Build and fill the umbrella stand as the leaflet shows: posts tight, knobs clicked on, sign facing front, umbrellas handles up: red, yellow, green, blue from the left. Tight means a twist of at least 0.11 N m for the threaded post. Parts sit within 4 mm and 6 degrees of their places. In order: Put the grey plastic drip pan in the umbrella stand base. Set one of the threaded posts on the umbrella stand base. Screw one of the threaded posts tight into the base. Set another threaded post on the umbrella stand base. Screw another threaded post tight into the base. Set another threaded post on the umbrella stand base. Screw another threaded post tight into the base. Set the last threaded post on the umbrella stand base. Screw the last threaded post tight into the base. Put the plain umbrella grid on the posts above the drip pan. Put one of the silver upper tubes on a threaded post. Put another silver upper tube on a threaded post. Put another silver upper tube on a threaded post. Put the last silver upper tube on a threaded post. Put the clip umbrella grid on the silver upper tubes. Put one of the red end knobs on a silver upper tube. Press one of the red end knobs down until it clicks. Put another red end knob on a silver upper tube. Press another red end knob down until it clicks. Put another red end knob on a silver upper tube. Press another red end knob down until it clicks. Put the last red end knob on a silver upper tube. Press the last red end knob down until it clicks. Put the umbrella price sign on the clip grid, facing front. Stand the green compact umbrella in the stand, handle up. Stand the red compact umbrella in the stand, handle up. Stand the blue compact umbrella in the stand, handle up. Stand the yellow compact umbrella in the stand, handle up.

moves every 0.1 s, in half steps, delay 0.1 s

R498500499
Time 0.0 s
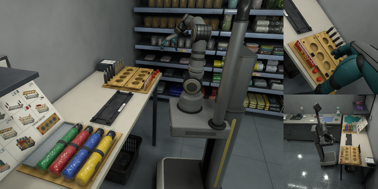C530 R539599572500600500400500508081t513490603i518589604m503590605e567555495

B501503498
B504512494
B508523489
B512534483
B515544478
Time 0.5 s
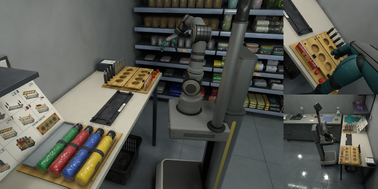C530 R538599566500600500401500510081t513490603i518589604m503590605e565555490

B518551475
B520557472
B521560470
B521561469
B521559470
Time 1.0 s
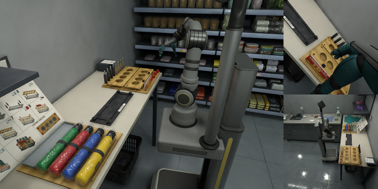C530 R533599541500600500402500520081t513490603i518589604m503590605e553555464

B520556472
B518550475
R499500504 B514542479
B511533483
B507522489
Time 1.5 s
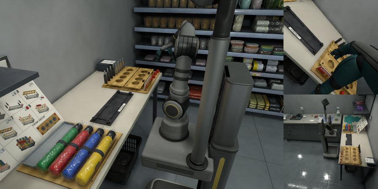C530 R526599519500600500404500529081t513490603i518589604m503590605e538555440

B503510495
hold
hold
hold
hold
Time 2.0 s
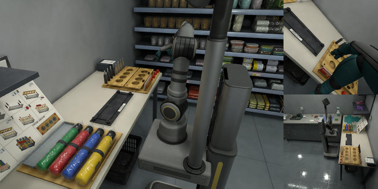C530 R526599516500600500405500531081t513490603i518589604m503590605e534555435

R463506490i500499500
R428510481t500508502i500495501m500497500
R386514468t500502501i500499501m500498500
R360518459t500509502i500494502m500495500
R345520452t500499500i500501500m500498500
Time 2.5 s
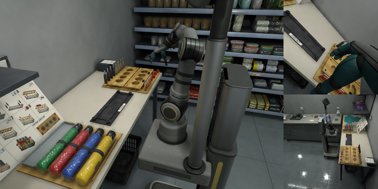C530 R514601513500600500405500531081t513494604i518586605m503588605e540556431

R337522450m500499500
R335522450i500502499
R333524449
R333524449
R334526447
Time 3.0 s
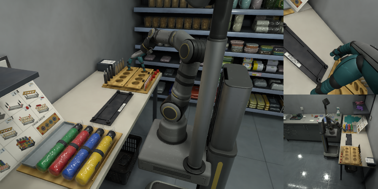C530 R481605503501600500405501531080t513493604i518586605m503586605e542556428

R336526446
R338528440
R342528433
R345528428
R350530419
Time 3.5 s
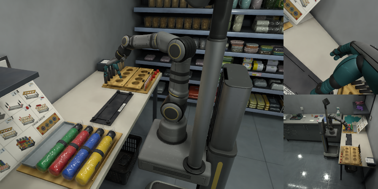C530 R449611491501600500405501531080t513493604i518586605m503586605e531555431

R354532409
R361536399
R370536389
R381536381
R389538373
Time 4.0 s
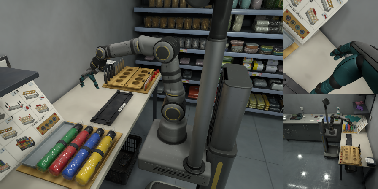C530 R421617472501600500405501531080t513493604i518586605m503586605e517556434

R402538364
R412538356
R419538352
R424540351
R424546358
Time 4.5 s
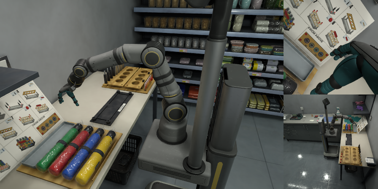C530 R402625444501600500405501531080t513493604i518586605m503586605e504559430

R425554368
R429572392
R434586420
R446590455
R457582482
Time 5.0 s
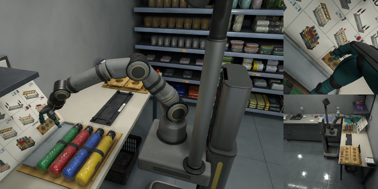C530 R387638420501600500405501531080t513493604i518586605m503586605e489568421

R473556499
hold
R497510503
hold
hold
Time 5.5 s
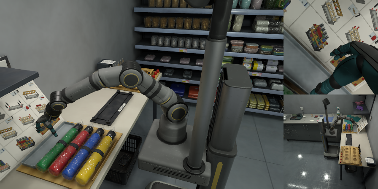C530 R383647419500600500405500531080t513493604i518586605m503586605e482575419

hold
hold
hold
R501498504
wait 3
R501518504
R502538507
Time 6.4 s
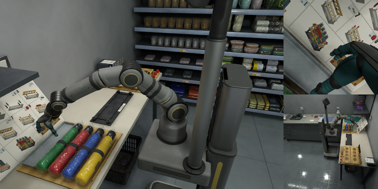C530 R383647419500600500405500531080t513493604i518586605m503586605e482574419

R502554509
R502560507
R501558504499500502500
R501556502
R501538502t500498499
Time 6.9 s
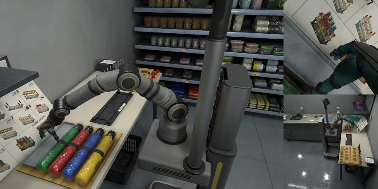C530 R383658420500600500405500531079t513494605i518586605m503586605e480577418

Rt500497499
hold
Rt500503500i500495500m500497500
Rt500506500i500493500m500492500
Ri500494500m500495500
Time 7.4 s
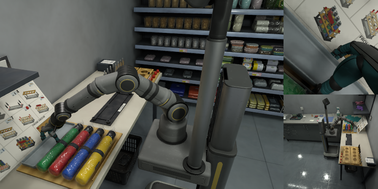C530 R383662420500600500405500531077t513494604i518583605m503584605e479579418

Rm500495500
Rt500508502i500495501m500499500
Rt500520501i500486501m500494500
Rt501533499i499479500m500490499
Rt502536498i499478500m500489500
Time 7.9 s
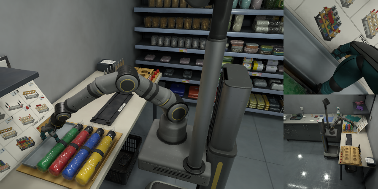C530 R383662420500600500405500531070t513497604i518579605m503580605e479579418

Rt502536497i499477499m500488499
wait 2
R498470501
R499440504
R504410516
R514402533
R531414564
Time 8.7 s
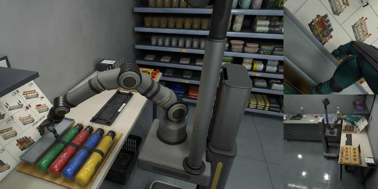C530 R383652422500600500405500531069t513498604i517579605m503580605e481576419

R549436594
R570460612
R583478617
R591490615
R596496615
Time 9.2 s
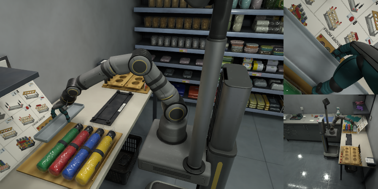C530 R395642441499600500405499531069t513498604i517579605m503580605e492566428

R598498613
R600498614501502498500
R600500614
R600500614
R598500613t500535497i500476499
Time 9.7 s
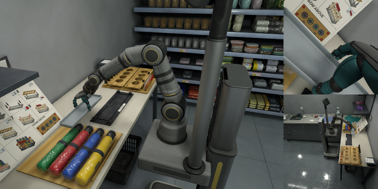C530 R415642463499600500405500531069t513498604i517579605m503580605e506559436

R598500613
R598500613
R600500614
R599506611
R592514605
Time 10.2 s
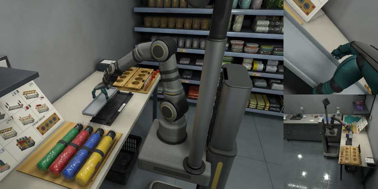C530 R435642486500600500405500532069t511498604i518579605m503580605e515557440

R575538584t503534497
R554562562
R530576535501502498500
R514574516
R505552505
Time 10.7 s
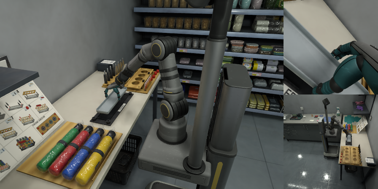C530 R447652500500600500405500532069t512498604i518579605m503580605e516558447

R502528501
hold
hold
R500500500
hold
R499504502499500502500
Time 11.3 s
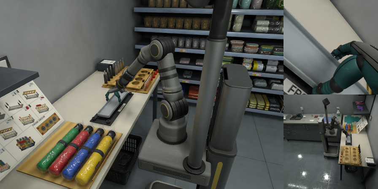C530 R448657500500600500405500532069t512498604i518579605m503580605e514560451

R497508503497500505500
R497514505496500507500
R499516504
R499518502t503535497
R500518500
